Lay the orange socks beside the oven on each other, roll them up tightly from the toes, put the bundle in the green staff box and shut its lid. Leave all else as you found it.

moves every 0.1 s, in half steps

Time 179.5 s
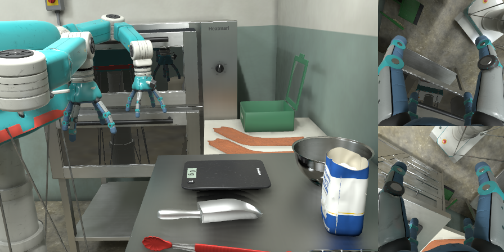C516 R429564472499600500530501596126t500427623i572500623m500572623r428500623e423519400 L457576562500600500470500405126t500573623i573500623m500427623r427500623e423503624

R498498500 L498498500
R498492500 L498492500
R498478500e500482500 L498478500e498492502
R500464502e500470502 L500464500e498484504
R500462502e498466502 L500462502e498480504
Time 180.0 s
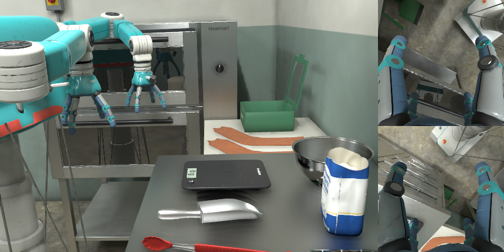C516 R429559472499600500530500596126t500427623i572500623m500572623r428500623e423515400 L457570562500600500470500405126t500573623i573500623m500427623r427500623e422501624

R498474500e498474500 L498472500e500486502
R498488500 Le498498504
hold
hold
hold
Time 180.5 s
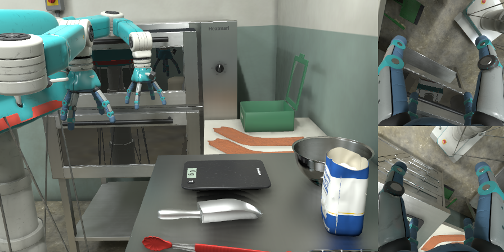C516 R429557472499600500530501596126t500427623i572500623m500572623r428500623e423512400 L457568562500600500470500405126t500573623i573500623m500427623r427500623e422499624

hold
hold
B500500496
B501500490
B502500481
B502499473
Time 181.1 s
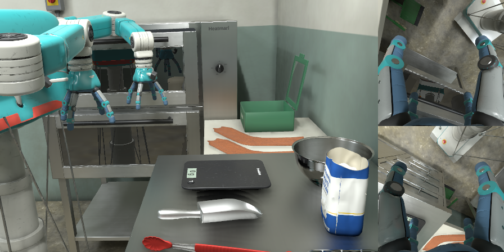C516 R429557471499600500531501595126t500427623i572500623m500572623r428500623e421512398 L459568561500600500469500405126t500573623i573500623m500427623r427500623e426499623

B502499467
L500498500 B503498462
R500498498 L502498498 B504497456
B505496450
B505495445
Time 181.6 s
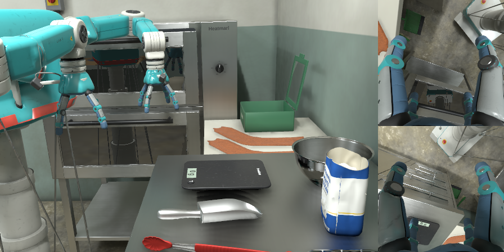C516 R427557460499600500546501589126t500427623i572500623m500572623r428500623e409512390 L472568544500600500454500411126t500573623i573500623m500427623r427500623e448500611

B506493442
L500498500 B506491440
B507490437
B507488433
L500498498 B508486430
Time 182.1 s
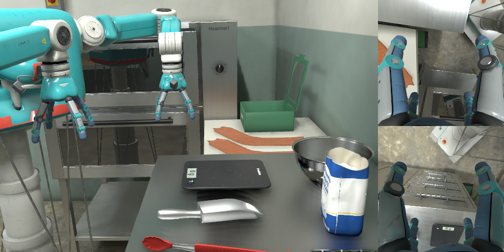C516 R422557444499600500567501574126t500427623i572500623m500572623r428500623e386512381 L486568515500600500433500426126t500573623i573500623m500427623r427500623e480500586

R500498498 B509484428
R498498498 B510482429
B510481431
B509478434
B509476437
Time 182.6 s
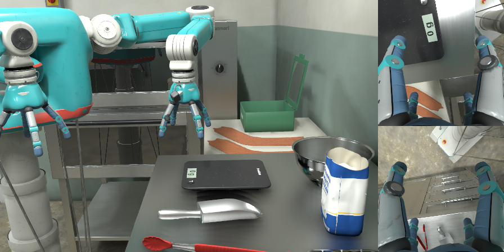C516 R410557426499600500587501549126t500427623i572500623m500572623r428500623e356512378 L493568472500600500413500451126t500573623i573500623m500427623r427500623e511500541

B508473438
B508471438
B507469439
R500498500 B507467441
B504464436
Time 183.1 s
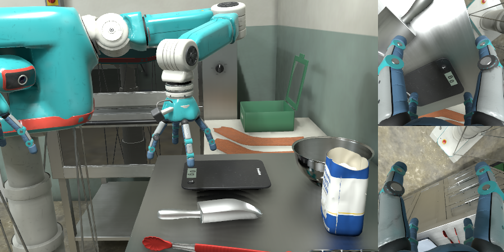C516 R397557410499600501598501521126t500427623i572500623m500572623r428500623e331512382 L490569429499600501402499479126t500573623i573500623m500427623r427500623e527500492

B504460447
L496496502 B505456458
B504455456
B503455457
B502454459
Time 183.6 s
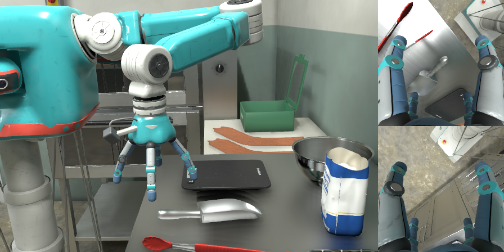C516 R382558400500600502600500498126t500427623i572500623m500572623r428500623e311512389 L477569398500600501400500502126t500573623i573500623m500427623r427500623e527499451

B499452460
B501448476
B501445487
L505500492 B501444494
B502443485
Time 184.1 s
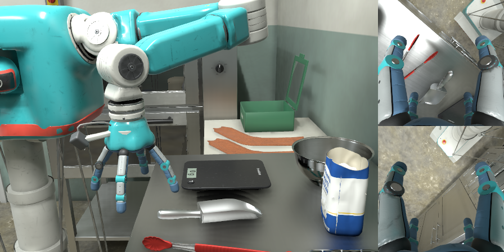C516 R376556404500600499599500486126t500427623i572500623m500572623r428500623e304512396 L469567390500600499401500515126t500573623i573500623m500427623r427500623e526499431

B503442476
B504442487
B502441499
B496441500
B487443487
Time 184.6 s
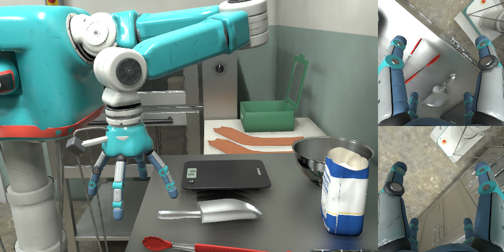C516 R376557403499600501599501485126t500427623i572500623m500572623r428500623e303512398 L469568388499600500401499515126t500573623i573500623m500427623r427500623e526500432

B477444484
B468445485
B460446486
B450446488
B445447492
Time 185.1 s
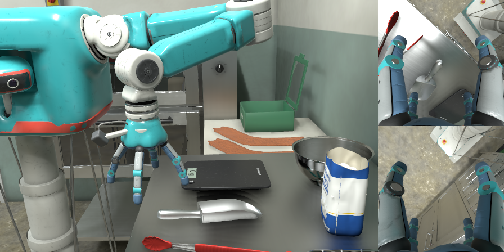C516 R379558420500600502599501487126t500427623i572500623m500572623r428500623e308512417 L473569408500600502401499513126t500573623i573500623m500427623r427500623e530496460

B441449493
B436451490
B435451492
B434454488
B438454488
